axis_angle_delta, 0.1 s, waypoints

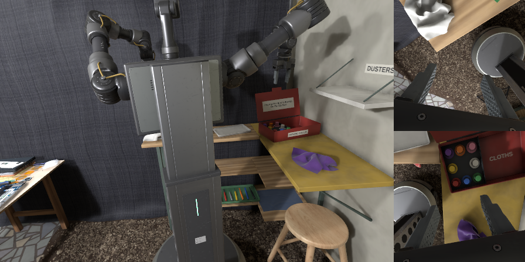R 230 -635 362, 13 0 -99, -3 -100 0, 60. L 489 84 371, 0 0 -100, -86 -52 0, 66. Base. Camera -802 112 548, 91 -20 -36, -25 -97 -8

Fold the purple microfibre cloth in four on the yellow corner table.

right position: 0.0 0.0 0.0; rotation: -0.76 0.61 0.20 0.1
left position: -1.3 1.2 -1.5; rotation: 0.01 0.03 -1.00 12.0; gripper: 5.9
base: 0.0 0.0 0.0
